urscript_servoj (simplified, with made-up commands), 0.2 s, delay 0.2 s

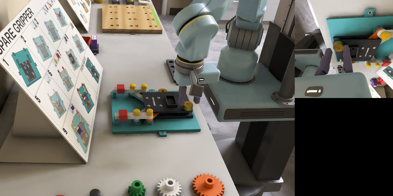R joints -64 31 -18 95 -6 65 104, 384 409 912, 0 1 -100, 98 17 0, 31. Torso joints 416. Camera 583 1030 1337, -14 -82 -55, -99 12 7
servoj([-1.1202, 0.5395, -0.3202, 1.6655, -0.1036, 1.1339, 1.8130])
rq_move(145)
set_torso([0.416])

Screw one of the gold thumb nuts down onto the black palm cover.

servoj([-0.9877, 0.5327, -0.0951, 1.6490, -0.2426, 1.1308, 1.1073])
